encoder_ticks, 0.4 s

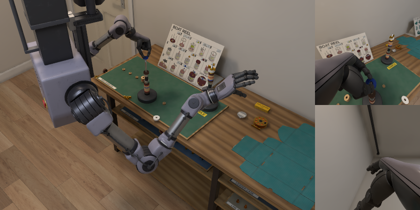R joints 26 14 111 138 30 -136, 684 -318 495, 92 -36 -18, 16 -9 98, 96, tips 15 -12 123, 26 105 124, 5 106 125, -16 106 122, -40 102 103. L joints 17 43 118 58 -87 42, 515 338 312, -5 -48 -87, -99 -11 12, 6, tips 15 -29 124, 21 -55 125, 5 -44 64, -12 -42 57, -28 -40 52. Torso joints 491. Base. Camera -134 -1170 1369, 32 68 -66, 90 -44 -1
2342,2211,3305,3617,2392,504,96,15,-12,123,26,105,124,5,106,125,-16,106,122,-40,102,103,2245,2539,3393,2707,1062,2531,6,15,-29,124,21,-55,125,5,-44,64,-12,-42,57,-28,-40,52,491,0,0,2048

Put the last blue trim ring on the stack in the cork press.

2342,2211,3305,3617,2392,504,96,15,-12,123,26,105,124,5,106,125,-16,106,122,-40,102,103,2228,2528,3385,2693,1078,2516,0,16,-33,123,21,-52,124,5,-44,64,-12,-42,58,-27,-40,51,491,0,0,2048
